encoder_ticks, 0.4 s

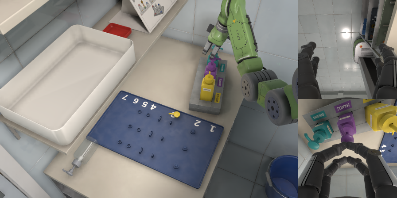R joints 49 24 25 71 137 141 -8, 476 -581 1059, 26 0 -97, 1 100 0, 0, tips 19 -7 146, 18 4 145, -18 4 145, -18 -6 145. L joints 23 -17 84 43 55 -142 123, 469 358 1044, 0 0 -100, 0 -100 0, 126, tips 18 74 147, 18 -74 147, -18 -74 147, -18 74 147. Torso joints 832. Base. Camera 189 321 1873, 37 -52 -77, -86 -51 -7
2608,2327,2328,2855,3607,3653,1953,0,19,-7,146,18,4,145,-18,4,145,-18,-6,145,2307,1853,3006,2537,2679,432,3443,126,18,74,147,18,-74,147,-18,-74,147,-18,74,147,832,0,0,2048

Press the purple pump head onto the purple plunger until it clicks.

2609,2327,2326,2855,3609,3651,1955,35,19,-26,147,18,25,146,-18,25,146,-18,-25,146,2307,1853,3005,2537,2678,433,3443,126,18,74,147,18,-74,147,-18,-74,147,-18,74,147,832,0,0,2048
